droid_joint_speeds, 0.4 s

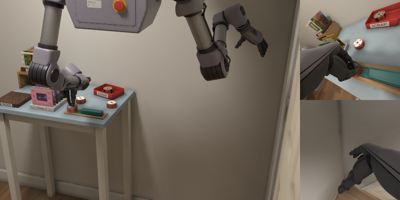R joints 13 19 106 -10 -91 91, 535 -443 341, 46 15 -88, 13 -99 -10, 96, tips 15 -12 123, 26 105 124, 5 106 125, -16 106 122, -40 102 103. L joints -24 6 94 -28 -45 59, 306 369 48, -1 0 -100, -76 -65 1, 18, tips 16 -32 123, 22 -65 125, 5 -65 124, -12 -43 56, -28 -40 51. Torso joints 781. Base. Camera -1211 -495 816, 88 27 -40, 29 -96 1

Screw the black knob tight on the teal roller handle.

[0.00, 0.00, 0.00, 0.00, 0.00, 0.00, 0.00, 0.000, 0.000, 0.000, 0.000, 0.000, 0.000, 0.000, 0.000, 0.000, 0.000, 0.000, 0.000, 0.000, 0.000, 0.000, -0.11, 0.55, 0.23, 2.01, 0.34, -2.58, 0.97, 0.000, 0.000, 0.000, 0.000, 0.000, 0.000, 0.000, 0.000, 0.000, 0.000, 0.000, 0.000, 0.000, 0.000, 0.000, 0.000, 0.000, 0.000, 0.000]
